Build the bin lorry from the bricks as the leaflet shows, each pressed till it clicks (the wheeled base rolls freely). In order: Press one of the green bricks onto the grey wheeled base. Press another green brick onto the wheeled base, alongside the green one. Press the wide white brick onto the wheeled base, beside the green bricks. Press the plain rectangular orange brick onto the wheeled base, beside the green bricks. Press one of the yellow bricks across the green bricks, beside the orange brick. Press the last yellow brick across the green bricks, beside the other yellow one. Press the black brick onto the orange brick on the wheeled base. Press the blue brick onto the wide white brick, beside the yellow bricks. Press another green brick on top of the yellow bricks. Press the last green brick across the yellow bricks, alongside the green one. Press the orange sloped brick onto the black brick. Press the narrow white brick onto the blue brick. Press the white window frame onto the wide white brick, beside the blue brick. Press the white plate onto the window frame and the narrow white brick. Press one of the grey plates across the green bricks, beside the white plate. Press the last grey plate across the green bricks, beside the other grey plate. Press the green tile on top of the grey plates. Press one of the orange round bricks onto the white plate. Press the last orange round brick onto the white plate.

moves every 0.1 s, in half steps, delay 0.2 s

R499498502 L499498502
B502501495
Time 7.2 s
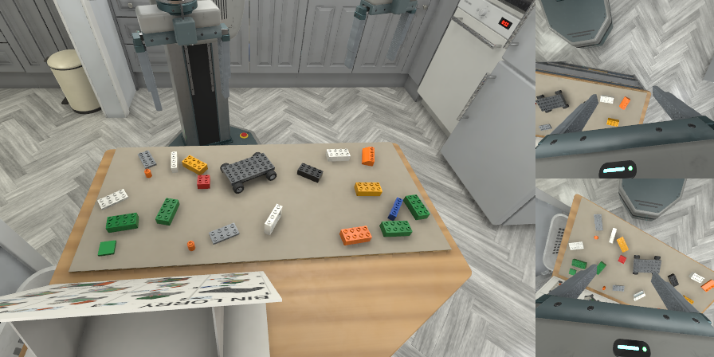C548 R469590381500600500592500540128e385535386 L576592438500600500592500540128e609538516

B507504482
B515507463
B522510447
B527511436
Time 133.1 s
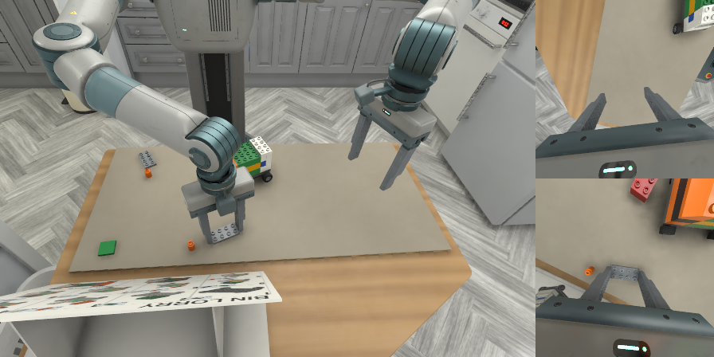C548 R485649338500600500589500545063e414570385 L564616359500600500450500587090e602541435

R501444508500506500500
R505406525500522500500
R512380549500540500500e488426498 Le497502495
R519376575500564500500
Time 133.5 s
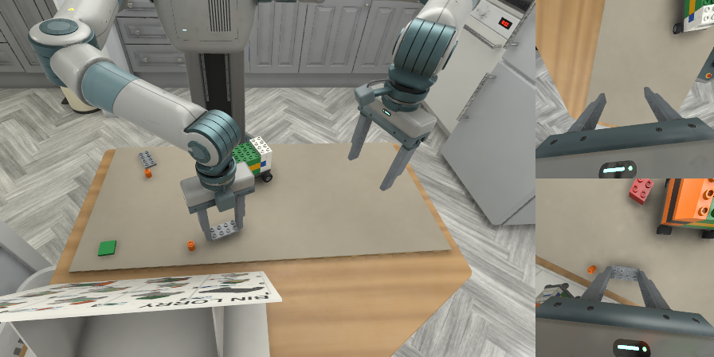C548 R485644338500600500590500544062e414568385 L564616359500600500450500587090e602541435

R522388593500582500500
R526412607503596500500
R530434615503602500500
R532454619503606500500
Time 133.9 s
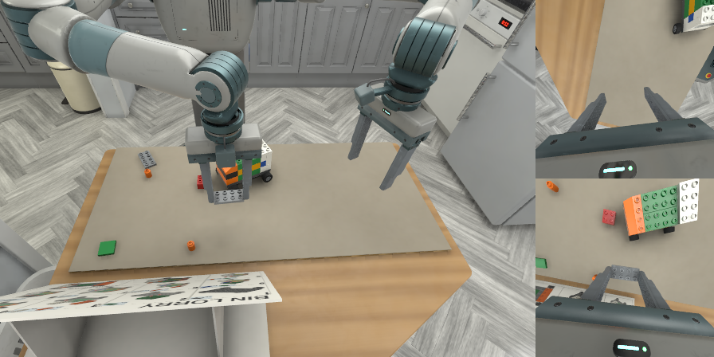C548 R489626350500600499600500510062e410556384 L564616359500600500450500587090e602541435

R532470619503606500500
R531486616503604500500
R529500609501598498500
R524514597501586498500
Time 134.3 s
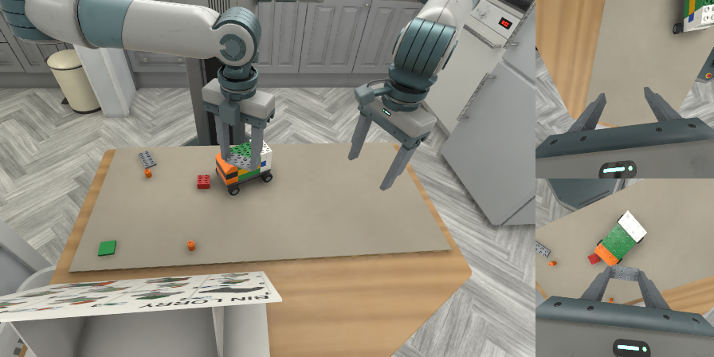C548 R494618368500600499588500452062e410549385 L564616359500600500450500587090e602541435

R519524581501570498500
R512530554501548498500
R506534531503528500500
R501526514
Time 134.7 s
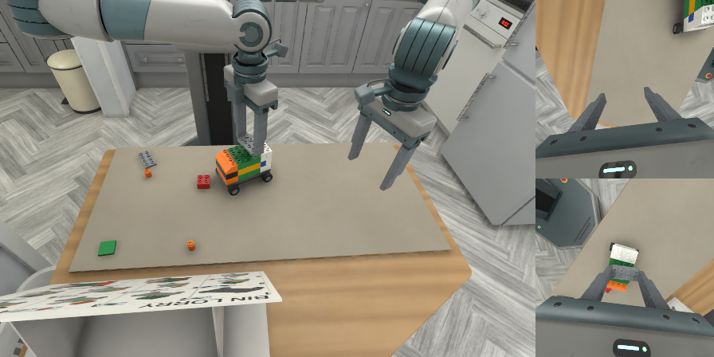C548 R498621383500600499557499418062e413547385 L564616359500600500450500587090e602541435

hold
hold
hold
R497502500
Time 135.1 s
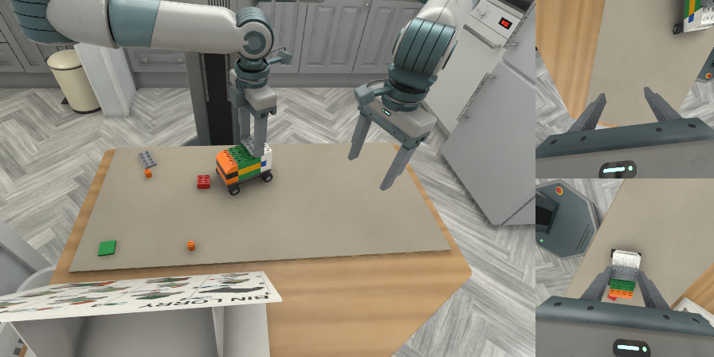C548 R499624386500600500549500413062e414550385 L564616359500600500450500587090e602541435

hold
hold
hold
hold
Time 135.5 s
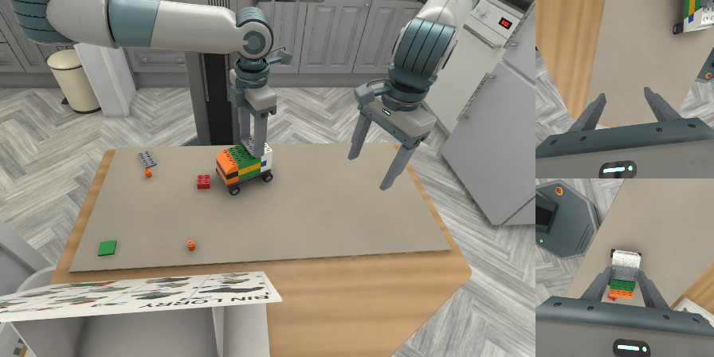C548 R499624386500600500549500413062e414550385 L564616359500600500450500587090e602541435

R494504501
R491504498
R490506497
R488508498
R491508498
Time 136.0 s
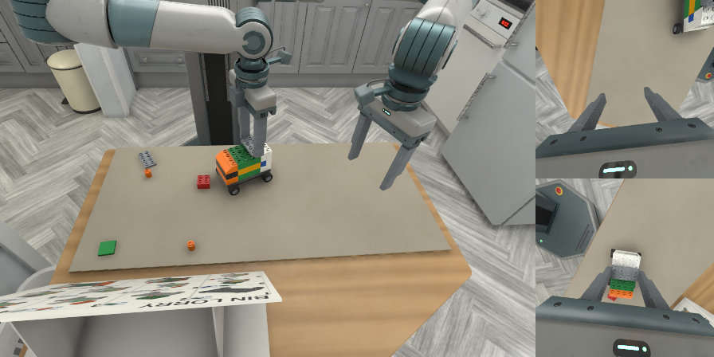C548 R499624386501600500549500413062e414550385 L564616359500600500450500587090e602541435

R493508499
R494510501
R494516501
R494534501
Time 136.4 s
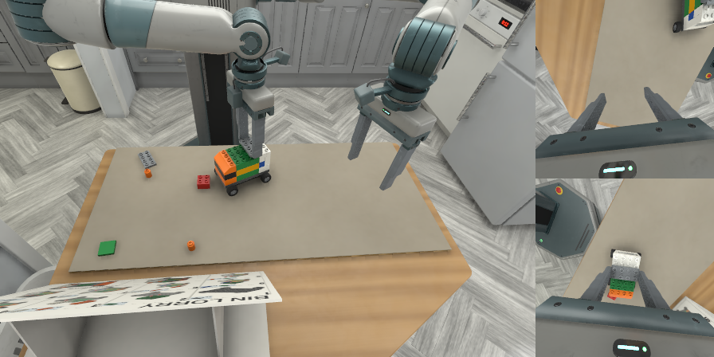C548 R498624385501600500549500413062e413550385 L564616359500600500450500587090e602541435

R494552501e508522499
R494554501e508522499
R493548499e508522499
R491530498
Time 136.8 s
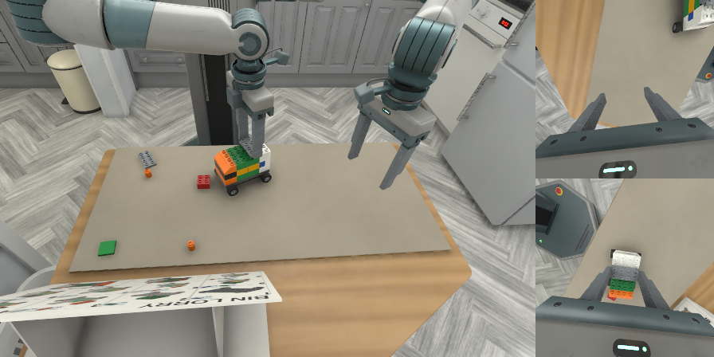C548 R498625385502600501549500413063e412551385 L564615359500600500450500587090e602541435

R493514499
R493510499
hold
hold
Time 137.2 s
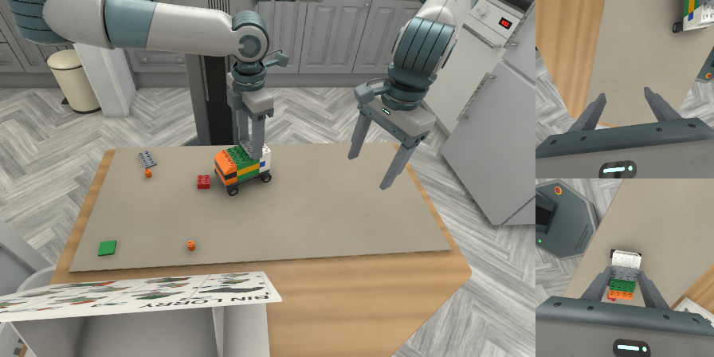C548 R498626385502600500549500413063e413550385 L564616359500600500450500586090e602542435

R496510502
hold
hold
hold
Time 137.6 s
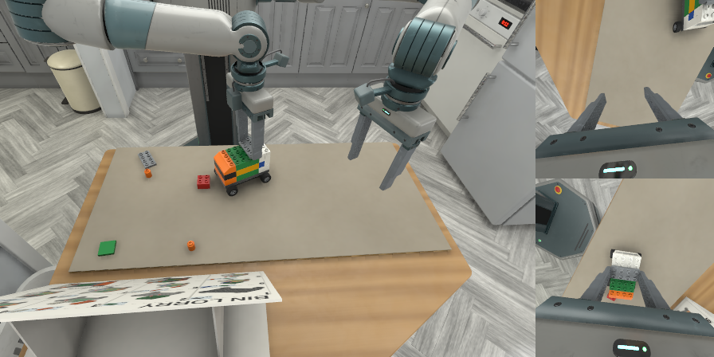C548 R498626385501600500549500413063e413550385 L564616359500600500450500587090e602541435

R494486501
R497460503
R512426510499500504500
R532406521496500505500
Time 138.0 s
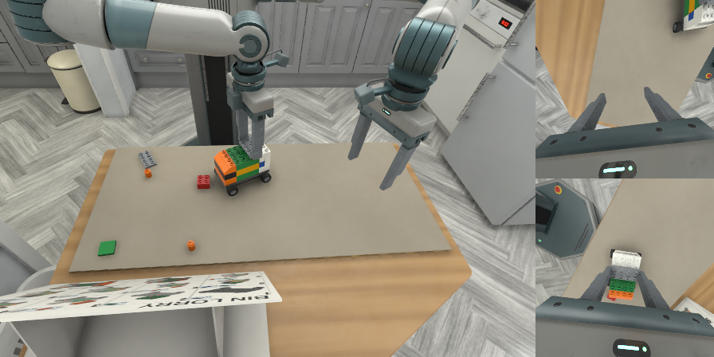C548 R498626385501600500549500413062e413550385 L564616359500600500450500587090e602541435

R560428537494500508500
R582472549493500512500
R592540552493500512500
R587594548493500512500
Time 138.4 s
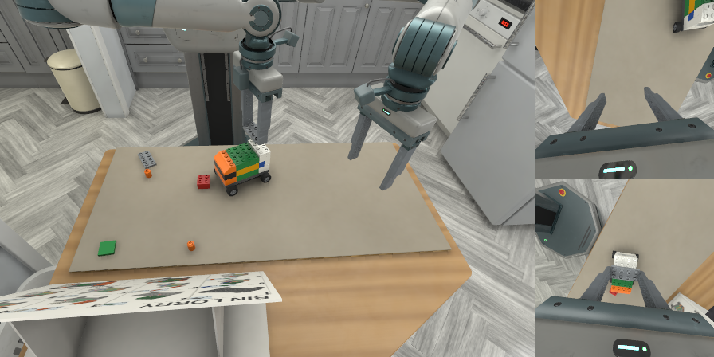C548 R502614387498600499549500413062e418542387 L564616359500600500450500586090e602541435

R566632539494500508500
R547644528
R527636517496498502500
R515616510
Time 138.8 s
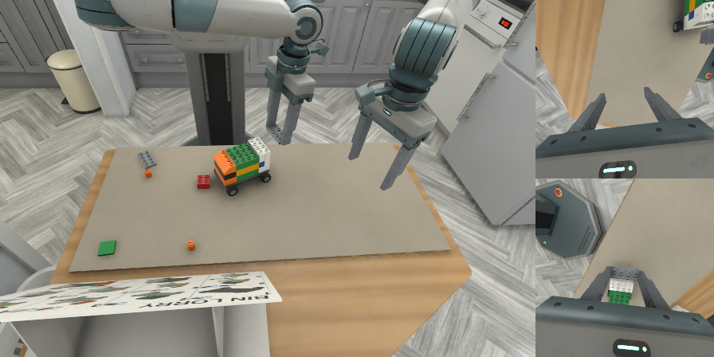C548 R517624395490599496549501413062e439547392 L564616359500600500450500586090e602541435

R505588507
R502562504
R499534502
R499516502500500500513
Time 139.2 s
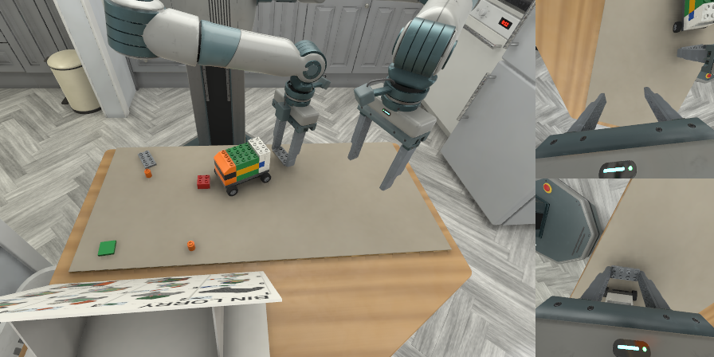C548 R520645397489599494550500413062e445559393 L564616359500600500450500587090e602541435

hold
hold
hold
hold
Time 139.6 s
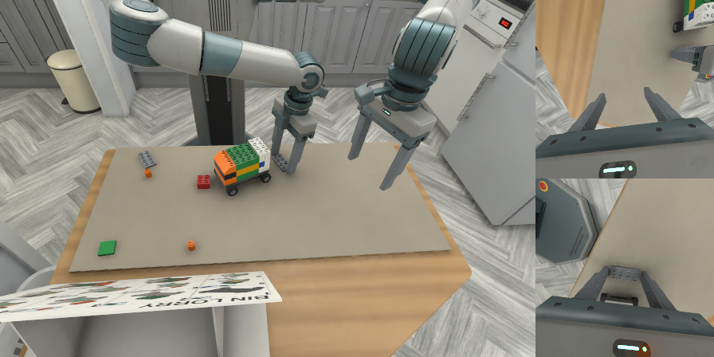C548 R521649397489599494550500413075e446562394 L564616359500600500450500587090e602541435

R496488502
R496480502
R497472500
R497472500500500497500
R499480502504502493500
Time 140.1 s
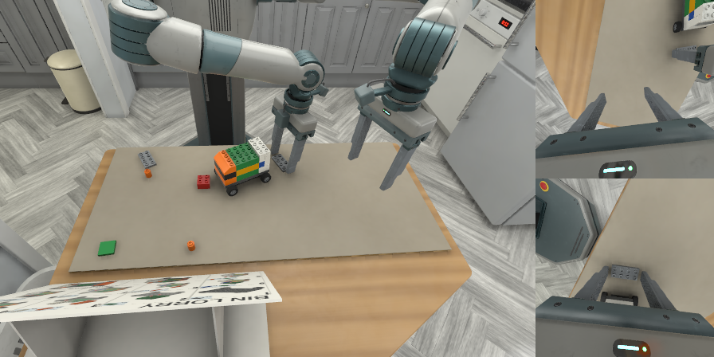C548 R520648397489599494550500413075e445561393 L564616359500600500450500587090e602541435

R499488502507502488500
R499494502510500485500
R499498502508500484500
R499498502506500487500
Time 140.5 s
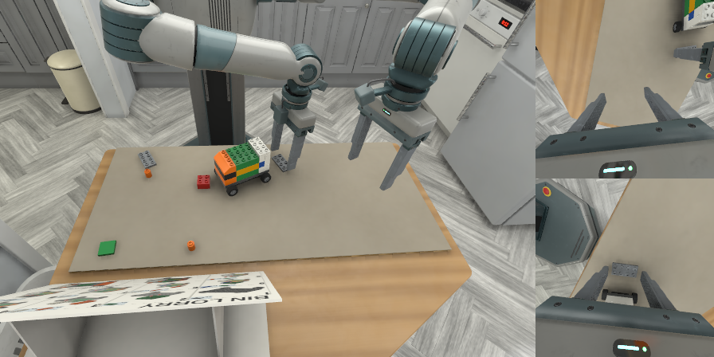C548 R520645397493600496549500413075e443559392 L564616359500600500450500587090e602541435

hold
hold
hold
R499508502
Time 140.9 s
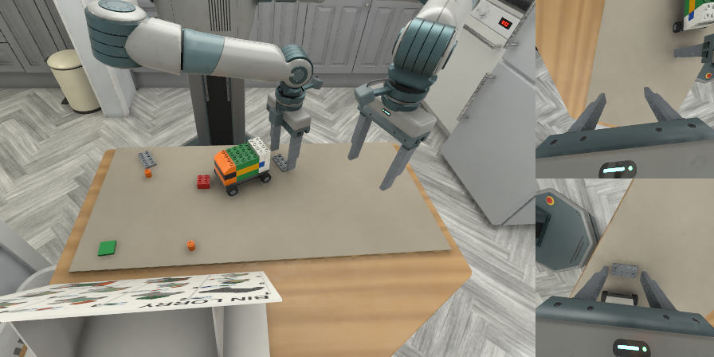C548 R520645397500600499549500413075e437561390 L564616359500600500450500587090e602541435

R499516502500498500500
R499524502
R499524502
R499518502
R499510502500500500460
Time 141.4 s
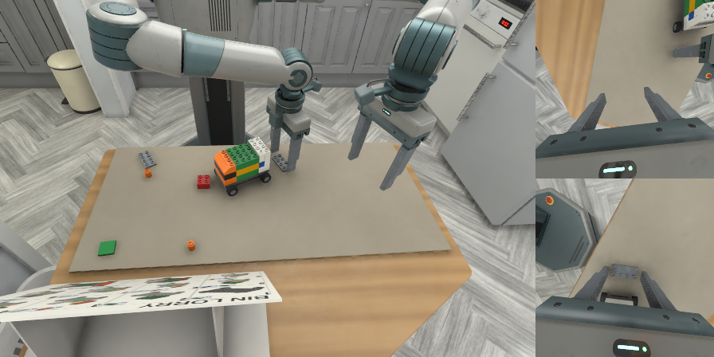C548 R521647397500600500550500413075e438563390 L564616359500600500450500587090e602541435

R499502502500500500460
R497498503500500500460
R497498503500500500490
R497494503500500500490
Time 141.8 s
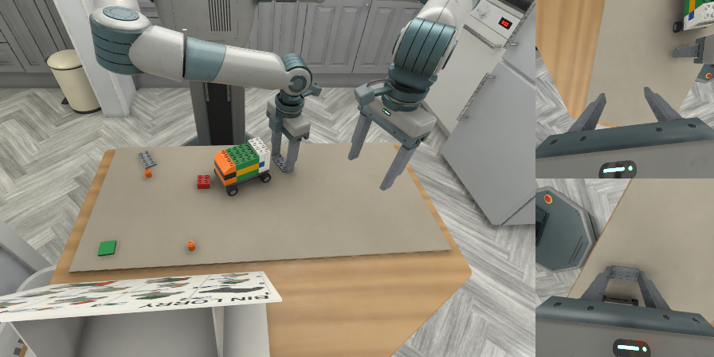C548 R521649397500600500550500414062e438564390 L564616359500600500450500587090e602541435

R497474500501500498490
R496448499
R491408495
R482376493
R470352486
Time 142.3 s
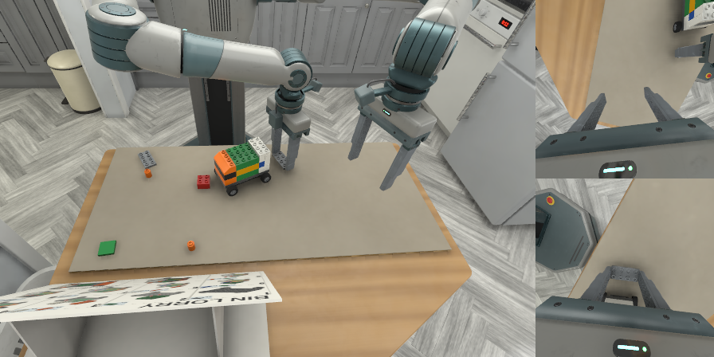C548 R520645397500600500550500414062e437562390 L564616359500600500450500587090e602541435

R451348478
R428364464
R409392454e412436487
R400444449500502503500e408462486
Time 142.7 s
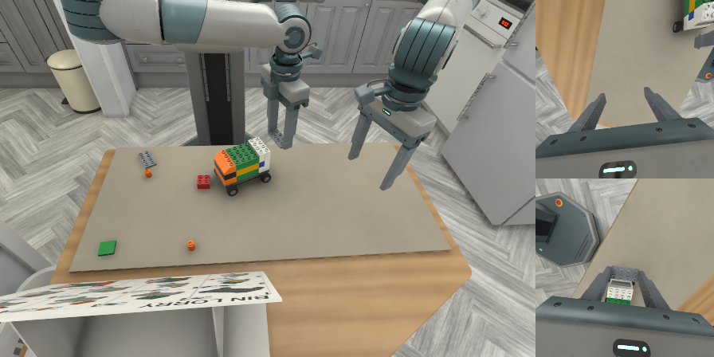C548 R515622394501600500550499414062e432550389 L564616359500600500450500587090e602541435

R403494451e412496485
R424542461e432526485
R448566472
R470564486
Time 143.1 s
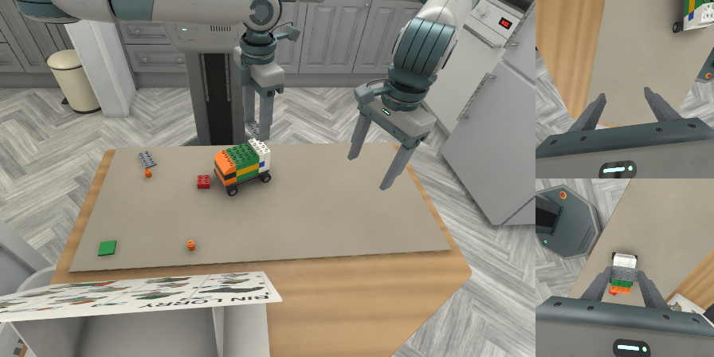C548 R500614386500600500550500413062e417541387 L564616359500600500450500587090e602541435

R485550496
R494530501498500499500
hold
hold
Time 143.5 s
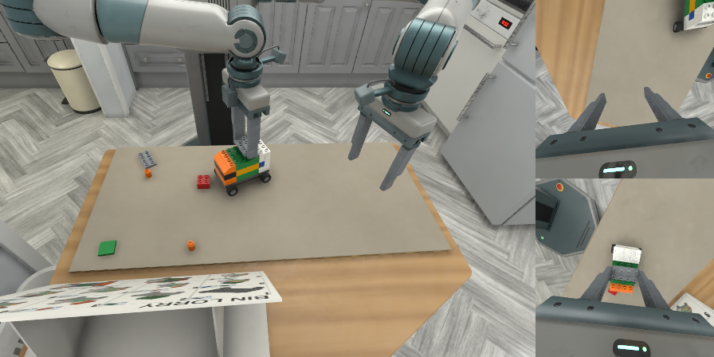C548 R495623383499600500550500413062e411547385 L564616359500600500450500587090e602541435

R499500502
hold
hold
hold
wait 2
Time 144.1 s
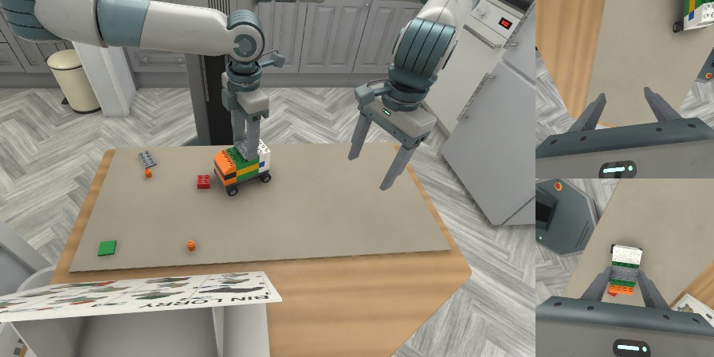C548 R495625383500600500549500413062e411549385 L564616359500600500450500587090e602541435

R502500504
R505500507
R508502509
R508500509
R505500507
hold
